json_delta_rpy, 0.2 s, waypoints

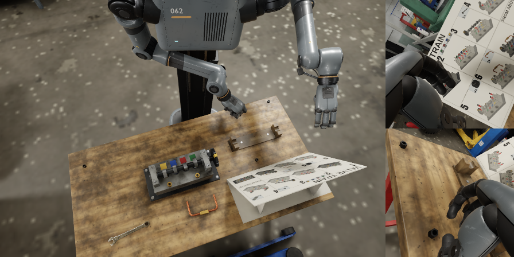R 167 179 842, 1 1 -100, 44 90 2, 12, tips 17 26 108, 26 67 109, 6 44 75, -13 40 67. L 318 458 1054, 25 24 -94, -96 21 -20, 46, tips 17 -16 123, 26 -78 124, 6 -78 125, -15 -78 121. Base. Camera 720 -25 1819, -43 0 -90, 1 100 0

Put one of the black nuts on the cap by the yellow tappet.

{"right": {"position": {"x": -1.2, "y": 2.6, "z": -26.0}, "rotation": {"roll": 0.1, "pitch": 0.6, "yaw": -11.3}, "thumb": {"thumb_x": 0.0, "thumb_y": -0.3, "thumb_z": 0.1}, "index": {"index_x": -0.2, "index_y": 0.2, "index_z": 0.1}, "middle": {"middle_x": 0.0, "middle_y": 0.4, "middle_z": -0.8}, "ring": {"ring_x": 0.0, "ring_y": 0.2, "ring_z": -0.8}}, "left": {"position": {"x": 0.6, "y": -0.5, "z": 0.3}, "rotation": {"roll": -0.5, "pitch": -0.2, "yaw": -0.1}, "thumb": {"thumb_x": 0.1, "thumb_y": 0.1, "thumb_z": 0.0}, "index": {"index_x": 0.0, "index_y": 0.4, "index_z": 0.1}, "middle": {"middle_x": 0.0, "middle_y": 0.1, "middle_z": 0.0}, "ring": {"ring_x": 0.1, "ring_y": -0.1, "ring_z": 0.0}}, "base": {"forward": 0.1, "left": 0.0, "turn_left": 0.0}}
